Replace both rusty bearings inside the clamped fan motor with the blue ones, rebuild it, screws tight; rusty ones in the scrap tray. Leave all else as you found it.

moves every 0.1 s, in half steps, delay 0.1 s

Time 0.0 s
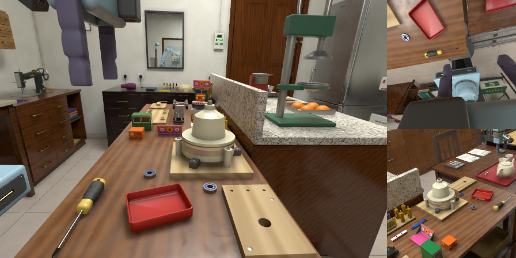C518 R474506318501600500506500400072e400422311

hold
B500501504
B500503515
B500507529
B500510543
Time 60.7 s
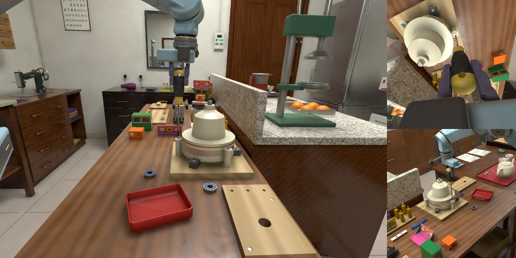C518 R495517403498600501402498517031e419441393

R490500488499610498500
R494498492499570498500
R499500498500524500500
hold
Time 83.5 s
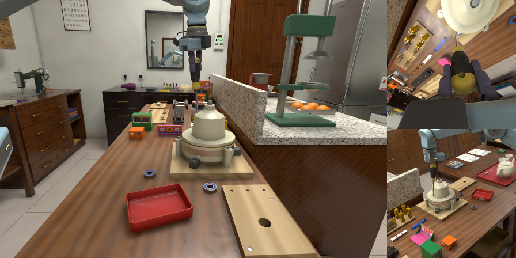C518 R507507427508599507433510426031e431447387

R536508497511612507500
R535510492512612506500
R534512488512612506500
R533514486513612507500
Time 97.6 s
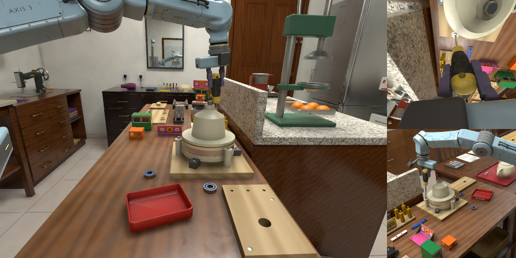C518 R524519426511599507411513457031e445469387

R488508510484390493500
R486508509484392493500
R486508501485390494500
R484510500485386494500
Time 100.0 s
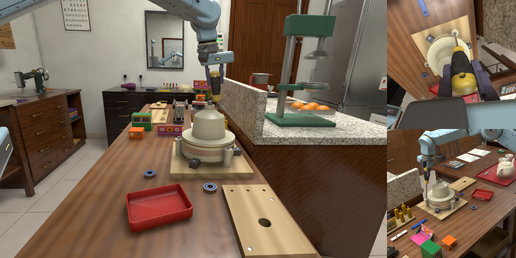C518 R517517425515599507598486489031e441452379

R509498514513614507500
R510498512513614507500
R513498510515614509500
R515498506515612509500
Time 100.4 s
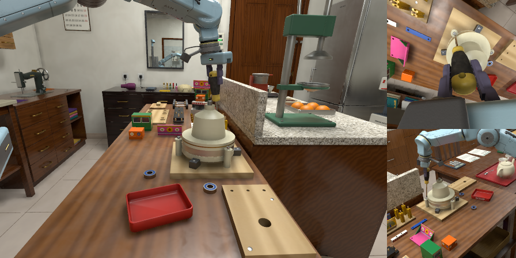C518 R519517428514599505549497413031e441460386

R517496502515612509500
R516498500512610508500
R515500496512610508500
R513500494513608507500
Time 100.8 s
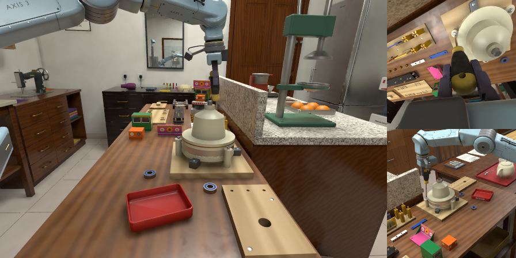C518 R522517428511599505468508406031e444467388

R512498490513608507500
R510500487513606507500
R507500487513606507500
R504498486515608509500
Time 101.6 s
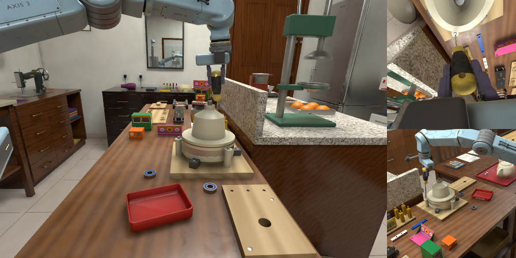C518 R525517423511599509405508529031e444466388

R494500489511590507500
R495500494507550502500
R499500498503514500500
R500500500
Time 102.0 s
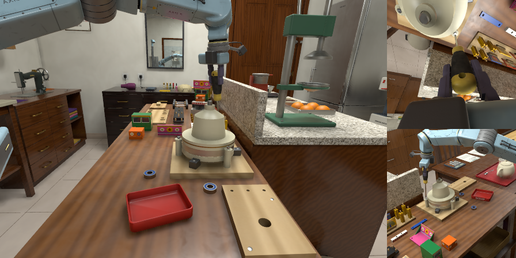C518 R523517421512599510438500579031e440463391

hold
hold
hold
R500508500
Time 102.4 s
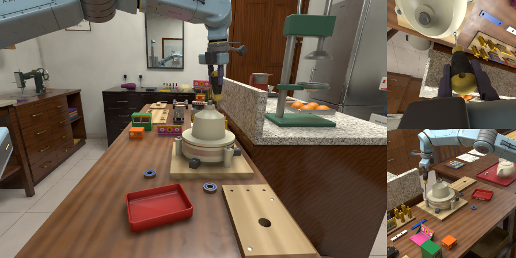C518 R523517421512599510438500579031e440463391

R501516502500494500500
R505514506495456497500
R508504509489416493500
R507504512487396493500
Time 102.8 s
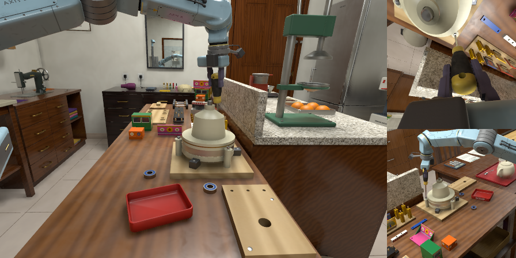C518 R524519422511599509422503563031e441464390

R506504513487392493500
R503504513487392493500
R500504513488394494500
R496504514487392493500
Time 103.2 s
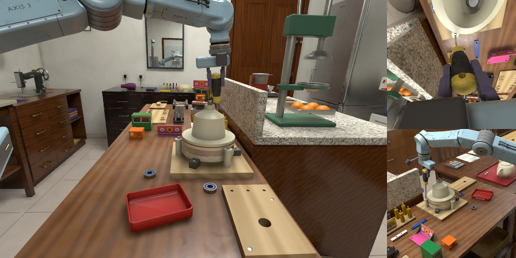C518 R525518425511599508403512478031e445469387

R492506512487392493500
R489506512487392493500
R489506509485392494500
R487506506485392494500
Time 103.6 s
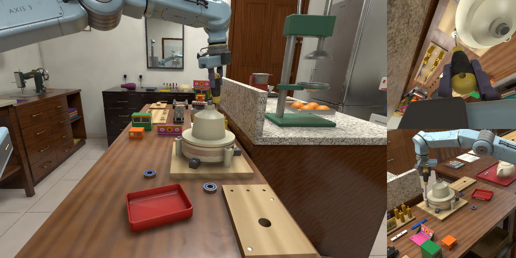C518 R523518428511599507441512420031e445468387

R484508503484390493500
R483508501484388493500
R485508497484386493500
R485508491484388493500
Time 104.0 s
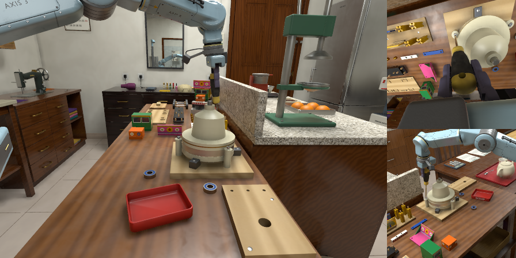C518 R520519429513599505520503402031e443463386

R486508489484390493500
R489508486484386493500
R492508484484386493500
R495508484484386493500
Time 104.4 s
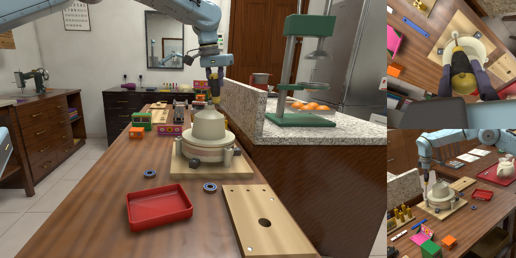C518 R517519426515599507590489458031e441454380

R498508481484388493500
R500508482484390493500
R503506482487392493500
R507506484487396493500
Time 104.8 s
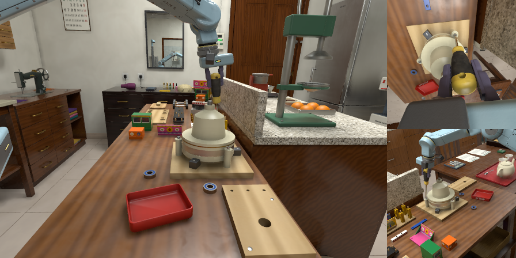C518 R517519424516598508594483529031e443452375

R509504485487406493500
R505494491492444496500
R502486496497492500500
R495486504503544503500
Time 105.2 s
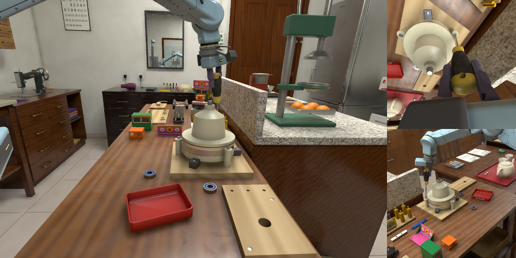C518 R518518421515598509566483573031e445452370

R493494511508584506500
R493498513512602508500
R496498514513606507500
R499498514513608507500
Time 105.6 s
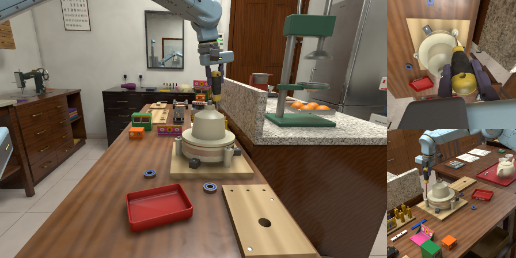C518 R517517423515599507596484521031e443451374

R501500514513610507500
R504500515512612508500
R507496515512614508500
R510496512513612507500
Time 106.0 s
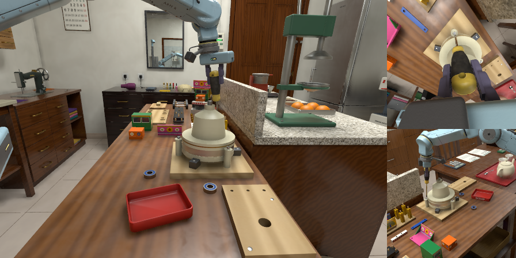C518 R517517426514599505581491442031e441454381

R515498509513612507500
R515498506515610509500
R515500503515610509500
R514498499515612509500
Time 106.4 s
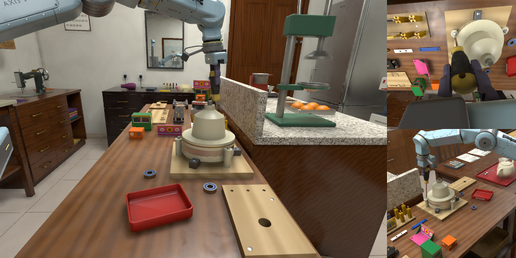C518 R520517428512599505511504401031e442461386

R513498497512610508500
R513498494512608508500
R512500493513606507500
R511498488513606507500
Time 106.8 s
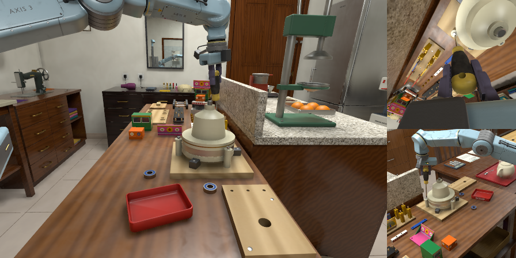C518 R523516427511599505435511425031e445468387

R507500487515606509500
R506500485515608509500
R503498485512608508500
R499500486512606508500
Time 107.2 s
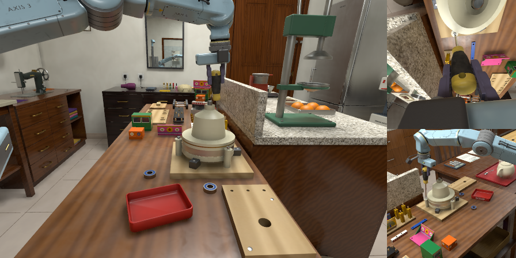C518 R525516424510599508401510496031e445468387

R496502485513606507500
R493500485513608507500e474478519
R493500488511596507500
R495502494507554505500
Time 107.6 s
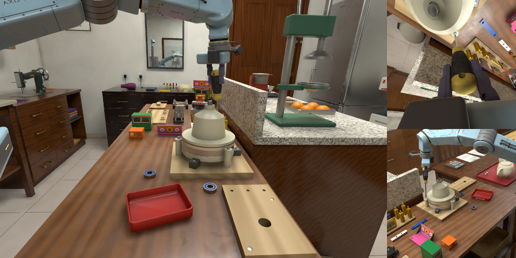C518 R524517422511599509427502568031e442464389

hold
hold
hold
hold
R501508502
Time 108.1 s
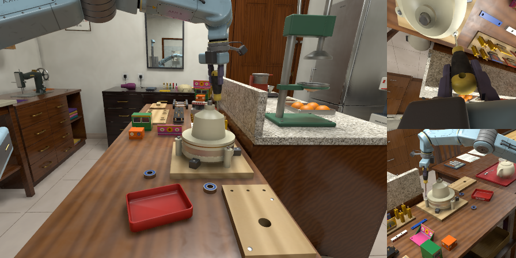C518 R523517421511599510438499579031e440463390

R504516502499492498500
R508514506495456497500
R508506509489416493500
R507502512488398492500
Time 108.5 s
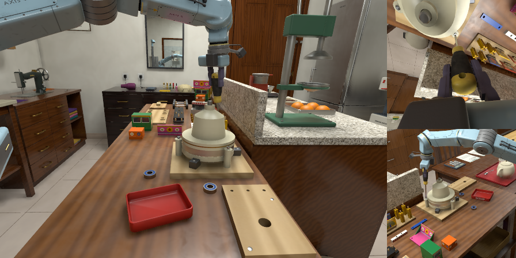C518 R524519422511599509428501569031e441465390

R506502513488392492500
R503504513487392493500
R500504513487394493500
R496504514487390493500
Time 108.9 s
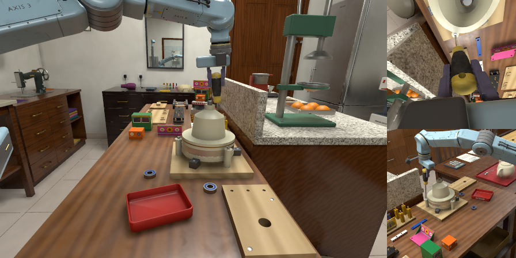C518 R525518424510599508401510499031e445469387

R494504512487392493500
R492506512485394491500
R489506509485394491500
R488506507485392491500
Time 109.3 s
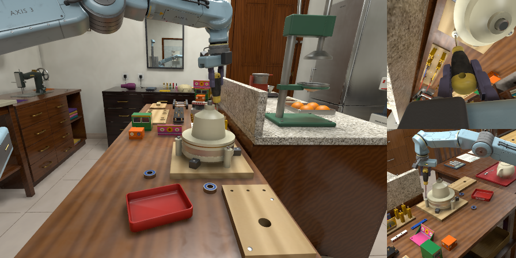C518 R524518428511599506441512420031e445469387

R487506503484390493500
R484508500484386493500
R486508496485388491500
R487508493485388491500
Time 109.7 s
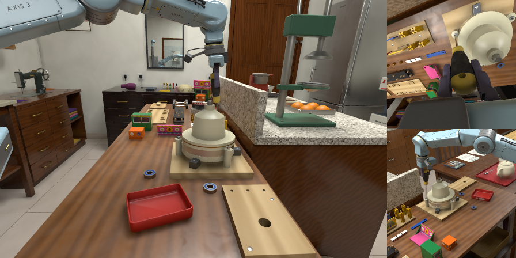C518 R521518429512599506509505401031e443464386

R487508490484388490500
R490508488484388490500
R493508485484388490500
R496508483485388491500
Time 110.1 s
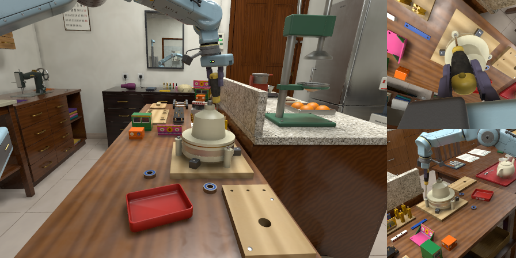C518 R518519427514599506586491450031e442455381

R499508483485390491500
R502508483485392491500
R505506483485394491500
R509506485485396491500
